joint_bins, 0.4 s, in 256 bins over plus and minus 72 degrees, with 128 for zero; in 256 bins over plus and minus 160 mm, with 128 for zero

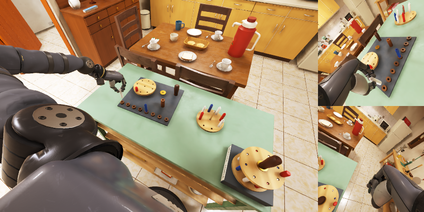R joints -25 131 31 114 94 -49 53, 530 -274 406, 0 0 -100, 100 0 0, 0, tips 21 44 80, 18 48 125, 6 44 75, -10 40 66, -23 39 60. L joints 50 102 -85 99 123 -23 -44, 384 548 133, 0 0 -100, -96 26 0, 7, tips 15 -35 124, 24 -57 125, 7 -57 125, -10 -40 59, -21 -40 53. Torso joints 829. Base. Head 39 52. Camera 108 47 673, 48 38 -79, 63 -78 0

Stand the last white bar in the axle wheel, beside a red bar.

128 128 128 128 128 128 128 0 128 128 128 128 128 128 128 128 128 128 128 128 128 128 128 120 124 149 145 92 120 166 0 128 127 128 128 129 128 127 129 128 128 127 127 128 127 127 128 128 128 128 128 128
